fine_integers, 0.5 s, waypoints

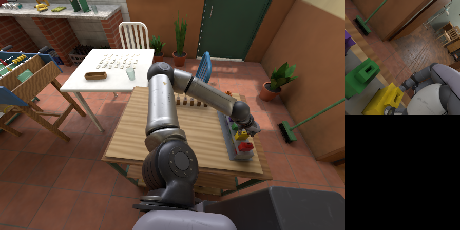R -250 -405 898, -2 -1 -100, -100 -6 2, 14, tips 13 21 104, 13 58 105, 5 38 53, -8 36 47. Base. Head -85 52. Camera 55 -77 1419, 5 -61 -79, -100 -9 0
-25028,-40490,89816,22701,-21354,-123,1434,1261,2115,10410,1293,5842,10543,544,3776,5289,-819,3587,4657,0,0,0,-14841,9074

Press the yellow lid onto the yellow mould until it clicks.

-24893,-40567,89539,22740,-21396,-42,55,1421,3366,10096,1449,4549,10237,545,3778,5280,-817,3590,4649,-2,4,0,-14836,9074
